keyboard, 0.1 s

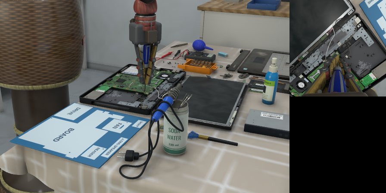R 3 395 1095, 0 100 0, -88 0 -48, 11. Base. Camera 457, 0 39 92, 100 -1 0

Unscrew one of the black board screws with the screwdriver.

> x9
